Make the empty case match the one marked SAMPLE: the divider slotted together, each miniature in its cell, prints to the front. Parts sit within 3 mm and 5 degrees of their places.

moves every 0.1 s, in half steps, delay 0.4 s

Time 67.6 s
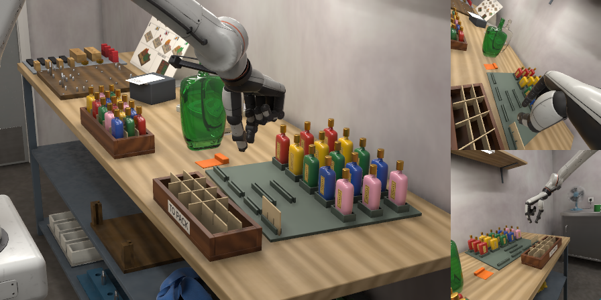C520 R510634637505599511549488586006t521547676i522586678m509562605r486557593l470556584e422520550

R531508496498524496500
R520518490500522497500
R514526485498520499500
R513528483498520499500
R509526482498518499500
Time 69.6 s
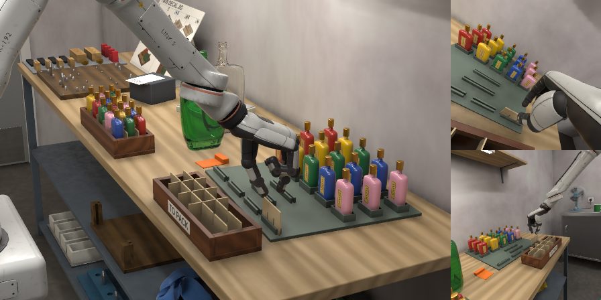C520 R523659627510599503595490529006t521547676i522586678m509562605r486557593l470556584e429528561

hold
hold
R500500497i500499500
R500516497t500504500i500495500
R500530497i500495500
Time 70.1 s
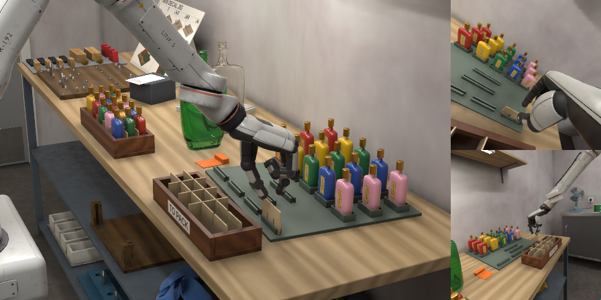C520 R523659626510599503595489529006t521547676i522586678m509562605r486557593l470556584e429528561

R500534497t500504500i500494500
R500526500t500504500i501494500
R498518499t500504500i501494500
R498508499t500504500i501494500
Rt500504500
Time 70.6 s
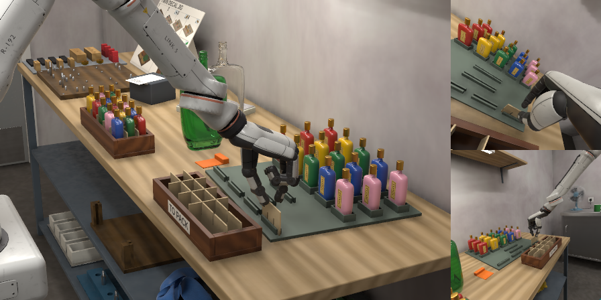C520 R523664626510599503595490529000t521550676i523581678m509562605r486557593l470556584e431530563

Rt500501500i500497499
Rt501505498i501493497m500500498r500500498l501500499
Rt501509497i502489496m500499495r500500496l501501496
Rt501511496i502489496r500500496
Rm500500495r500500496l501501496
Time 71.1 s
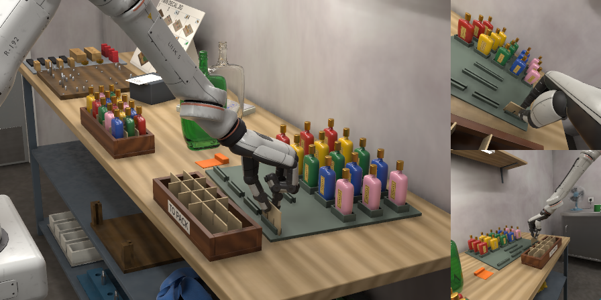C520 R523667626510599503595489529000t521554677i523575679m509562605r486557593l470556584e432532564

R498496499m500500495r500500496l501501497
R500478500502498501500i502489496r500501496l500501497
R502456501502496501500m500500496r500501496l500501497
R507442508500492500500m500500496r500501496l500501497
R511444516500486500500
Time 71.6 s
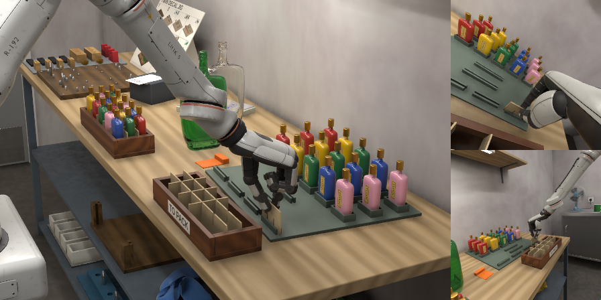C520 R523668626510599503595489529000t521555676i524574678m509561599r486557588l470557580e433532564

R514446518500484500500m500501496r500501496l500501497
R509454514500486500500
R509460512500486500500
R504470508500486500500m500502498r499502499l500501499
R504474508502486501500
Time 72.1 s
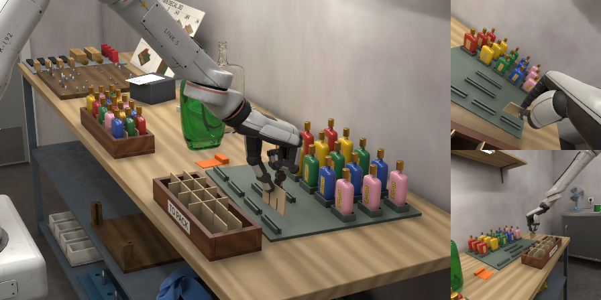C520 R525656629510599504593489536000t521555676i524574678m509561593r486558583l470558575e429528561

R504474508502486501500
R505474506500488500500
R502474507501488498500
R501474506501486498500
R499476504500486500500
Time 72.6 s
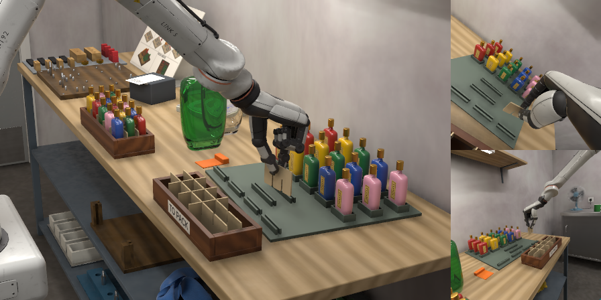C520 R527648632509599505588490547000t521555676i524574678m509564589r486560580l469560573e428526558

R499476504502486501500
R498476506502486501500
R496474505500484500500
R489470502500480500500
R484466495502476501500
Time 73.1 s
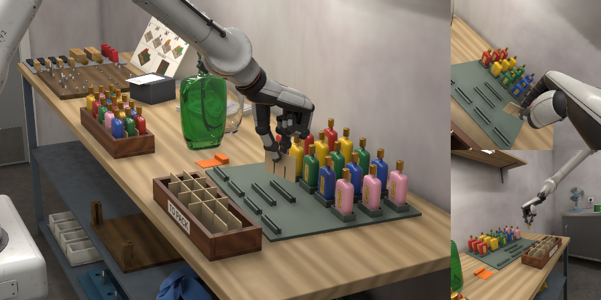C520 R528641635509599506581489558000t521555676i524574678m509564589r486560580l469560573e428525556

R479466491502472501500
R471474485502468501500
R461482478502464501500
R457492470500462503500
R457498467500462503500
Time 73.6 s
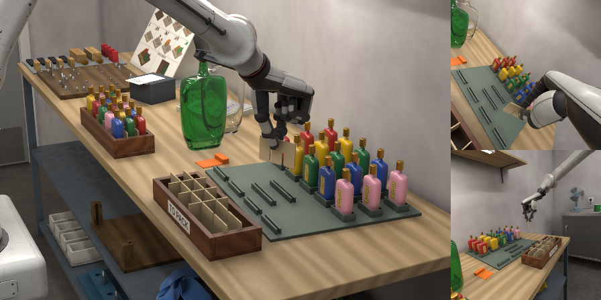C520 R525633635508599507569489572000t521555676i524574678m509564589r486560580l469560573e426524553

R457506467500460503500
R457512467500460503500
R460518467500460503500
R463520466500462503500
R461524468500462503500
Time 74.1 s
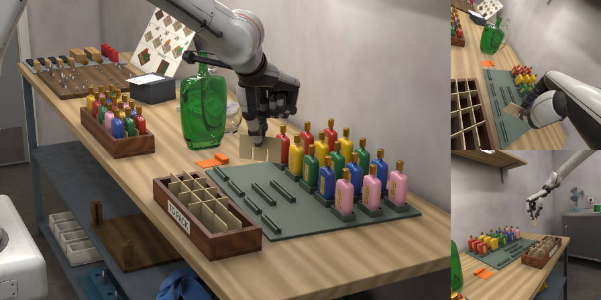C520 R515630630506599510541489591000t521555676i524574678m509564589r486560580l469560573e424521547

R460528467498460503500
R460534467498460503500t502511497r500501499
R464538468498460503500
R466544469499460504500
R471546473499464504500
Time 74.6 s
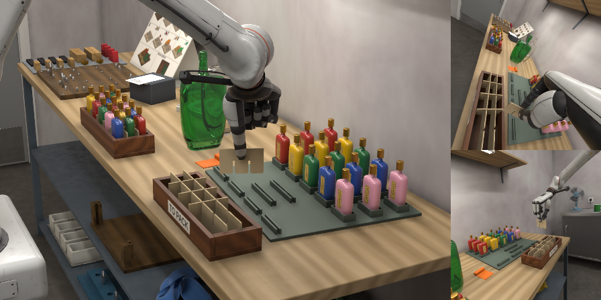C520 R505635622503599512505488599000t521555676i524574678m509564589r486560580l469560573e426521545

R480538480498474503500
R485530486498482503500
R490516493499490502500
R495508494499494502500
hold
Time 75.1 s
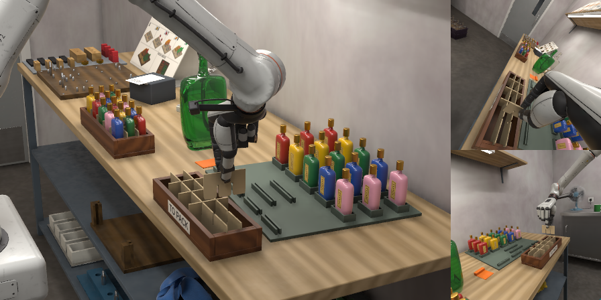C520 R497645616499599512474488596000t522555676i524574678m509564589r486561579l469560572e434525545

hold
R498500499
hold
hold
hold
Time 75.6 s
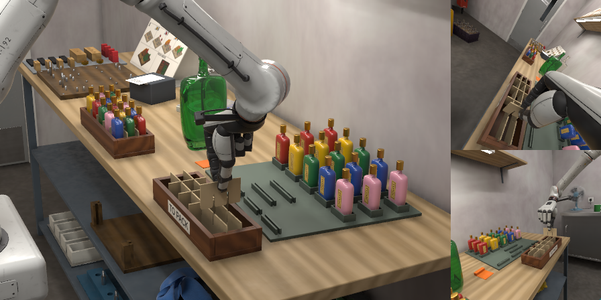C520 R495649614497599511465489593000t522555676i524574678m509564589r486561579l469560572e437528547

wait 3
R498506499501506498500
R498516499501510498500
R498524499
R498526499
R498528499
R497528498
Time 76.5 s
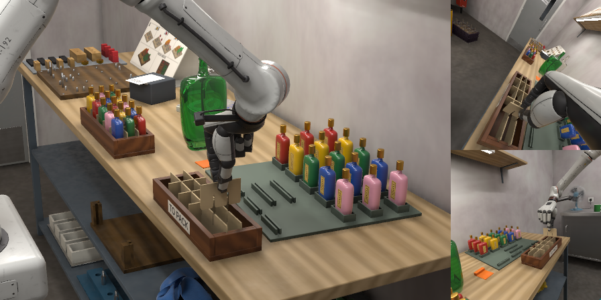C520 R495650614497599511466489594000t522555676i524574678m509564589r486561579l469560572e437528547

R497528498
R498528499
R498528499i501490497
R498526499
R498522499
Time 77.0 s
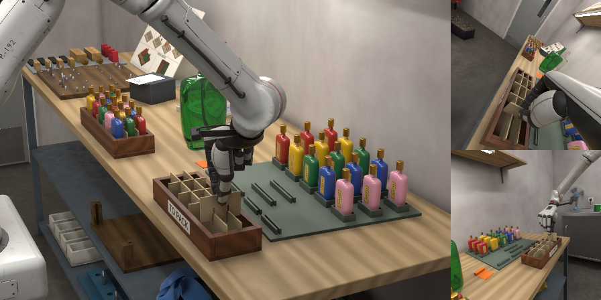C520 R495658614497599511469489594000t522555676i524574678m509564589r486561579l469560572e440530548

R498516499
R498508499
hold
hold
R498500499t502508497i501493497
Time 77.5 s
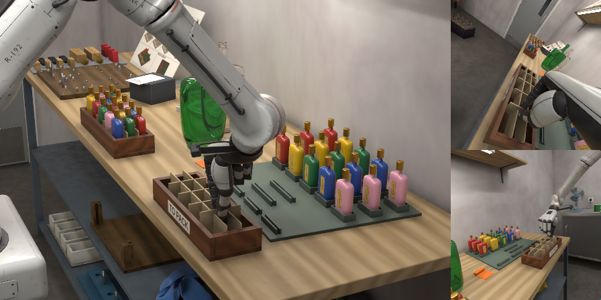C520 R495665614497599511469489594000t522555676i523574678m509564589r486561579l469560572e443534549

Rt501503499i501498499
Rt500499500i500501500
R498496499t500499500i500501500
R498494499t500498500i499502500
R498490499t500498500i499502500
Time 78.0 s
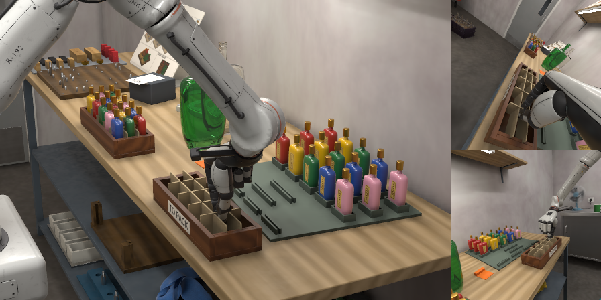C520 R495667614498599511469489594000t522554676i523574678m509564589r486561579l469560572e444534549

R498472499t500494500i499508500m500499502r500499502l500499502
R502456504t500492500i498512500m500501505l500500504
R519454532498502499500t500495500i499509500m500499507r500497508l500498505
R532464560498504499500t500499500m500498511r500498506l501497508
R536474568497504500500t500502500r500499504l501498505
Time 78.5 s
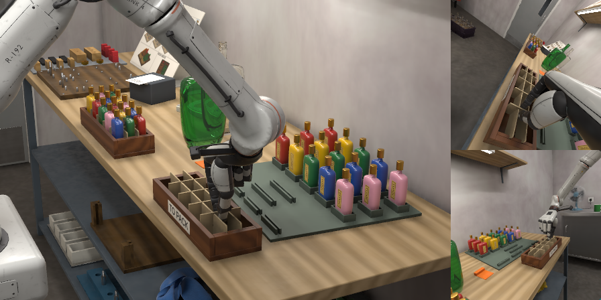C520 R495665614498599511469489594000t521551676i523576678m509564589r486561579l469560572e444534549

R529482557498504499500m500501505r500500503
R519488537m500500503r500500503l501500502
R509494517501502498500m499500503
R505496506r500500503
Rr500500503l500499502
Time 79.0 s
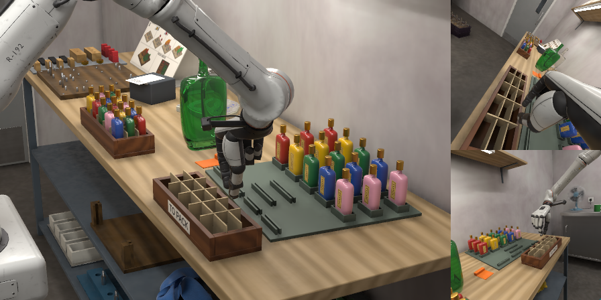C520 R502656626498600509471491595007t521547676i522586678m509562602r486558587l469557581e442534552

R498498499m500500501r500500503
Rr500499502
Rl501500501
hold
Rl501500500
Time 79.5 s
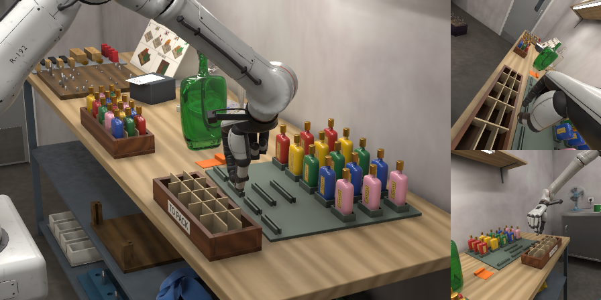C520 R504655630499600509472491596006t521547676i522586678m508562605r486558592l469556584e443536555

B505505500
B514513500
B525521500
B534529500
B540535500
B544539499
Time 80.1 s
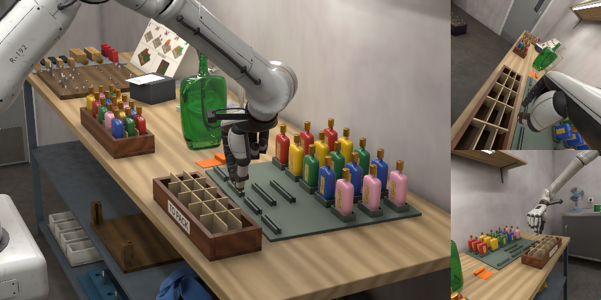C520 R504655631499600510472490596006t521547676i522586678m509562605r486557594l470556585e443536556

B547541499
B546540500
B544538500
B539535500
B532529500
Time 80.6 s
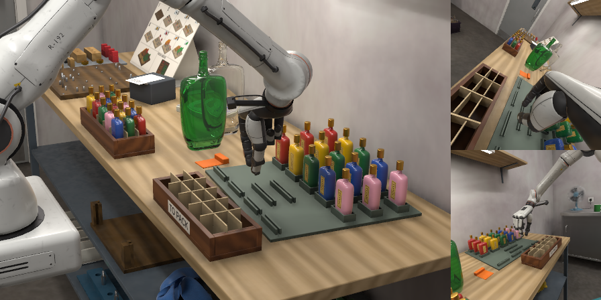C520 R515655657499600509472491596006t521547676i522586678m509562605r486557594l470556585e453536578

B524521500
B514512500
hold
hold
hold
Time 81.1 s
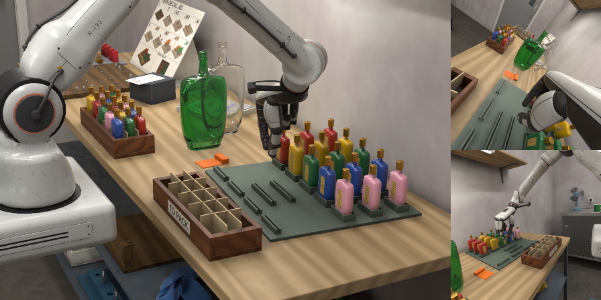C520 R525655683499600509472491596006t521547676i522586678m509562605r486557594l470556585e464536606

hold
hold
hold
hold
Rt500499500i500501500
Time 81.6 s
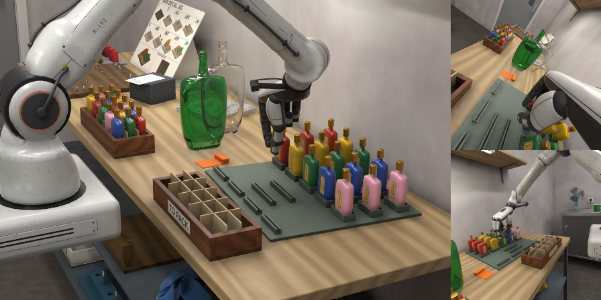C520 R526655685499600509472491596006t521547676i522586678m509562605r486557594l470556585e465536610

Rt500489503i500514503m500501507
Rt500469504i500532504m498512541
Rt500452501i506544502m498550566
Rt501451496i510543497m499580559
Ri508531494m502572529
Rt500484497i506516496m503535505
Rt500494499m502514500
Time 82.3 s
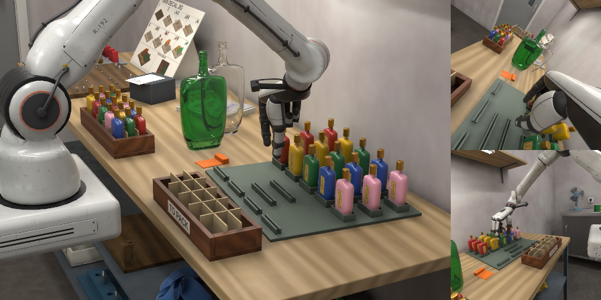C520 R526655685499600509472491596040t521527680i522610682m508566633r486557594l470556585e466536610

hold
hold
R506486509t500507502i500495501m500494500
R511472521498502499500t500512502i500489501m500488500
R515468529498504499500t500514501i500489500
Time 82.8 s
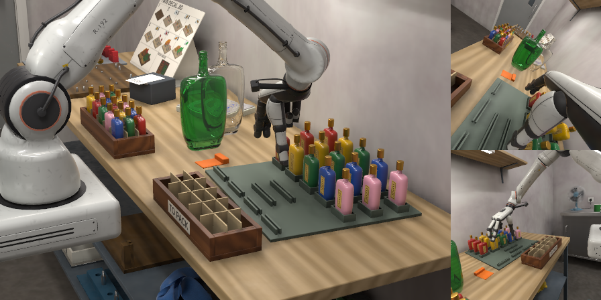C520 R526655685499600509472491596137t521484675i533648677m509647678r486557594l470556585e466536610

R517468531497504500500t500510500m500489499
R520472533497506500500i500493499m500489500
R523476535498506499500i500489500m500488500
R523480535498506499500t499501498i500488500m500488500
R525484537498506499500t500508500i500488500m500488500
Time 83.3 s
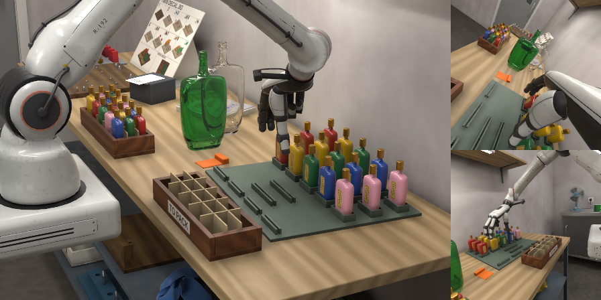C520 R529650690499600508474492596119t522496677i533635679m509638678r486557594l470556585e465536611

R525488539498506499500t500512500i500489500m500488500
R525492539497506498500t500511500i500488500m500488500
R526492538497506498500t500510500i500488500m500488500
R526494538498506499500t500510500i500488500m500488500
R528496536500506497500t500511500i500488500m500488500
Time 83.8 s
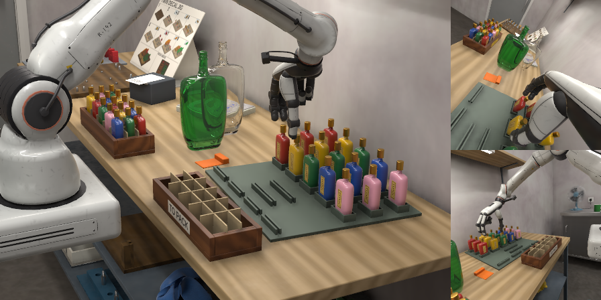C520 R536645700499600505479495598093t522505677i533620678m509619678r486557594l470556585e467540616

R529496537500506497500t500511500i500488500m500487500
R528496536500506497500t500511500i500488500m500489500
R529496537498506499500t500511500i500494500m500494500
R529498537t500511500i500495500m500497500
R528500536500504497500t500512500
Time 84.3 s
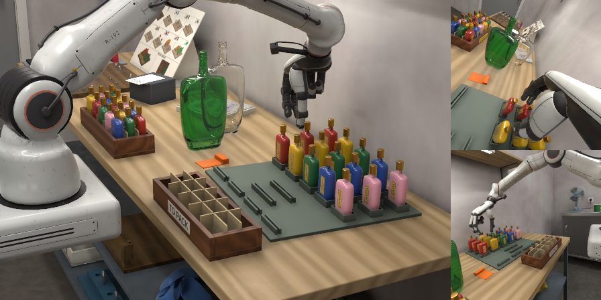C520 R542644710499600502484498599060t522521677i533602678m509601678r486557594l470556585e471549622

R519502525t500502499i500497499m500498499
R512502514501502498500t500504499i500496499m500496499r500501498l500500498
Rt500503500i501500500m500499500r500500501l500499500
R500500500t500505500i500499500m500499500r499500500l500500499
Rt500508499i500498500m500498499r500500497l500501498
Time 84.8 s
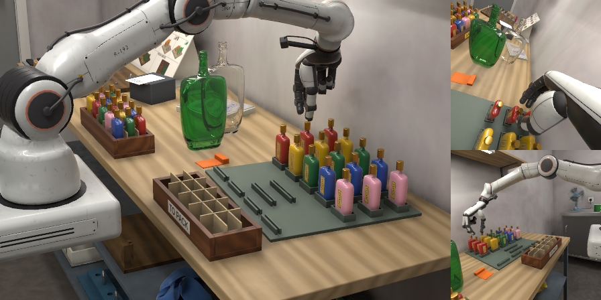C520 R551644721500600499489500599030t522539677i533590678m509590678r486557594l470556585e476563629

Rt499500500i500501500m500501500r500500501l500500501
Rt500499500r500500501
Rm500503501
hold
hold
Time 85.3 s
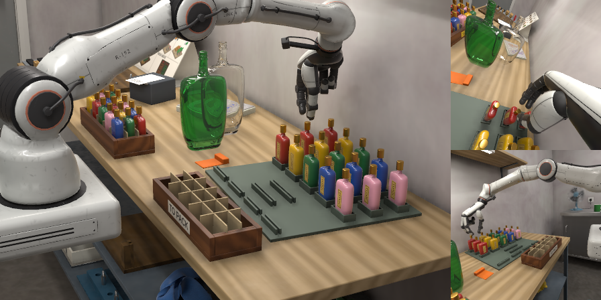C520 R552644722500600500489500599022t522544676i533587678m509588677r486557592l469556583e477567630

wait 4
R498514496t500504500i500496500m500495500
R495532496
R495538496i500496500m500495500
R497528498t500503500i500496500m500495500
R500516497t500503500i500496500m500495500
R500508497i500496500m500495499
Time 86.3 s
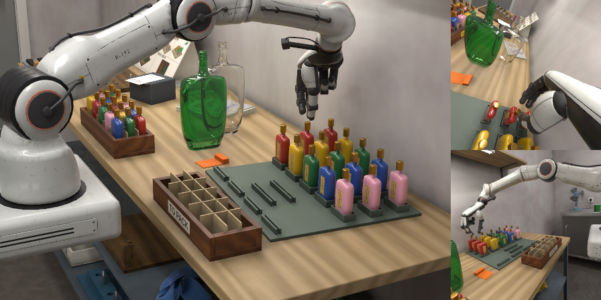C520 R552645722500600500489500599024t522544676i534589678m509589678r486557594l469555585e477567630

Rt499503500i500495500m500494499
Rt499503500i500495500m500495500
Rt500499500i500495500m500501500
Rt500502499i499499499m500500499
Rt501507498i499499499m500498498r500501497l501501497
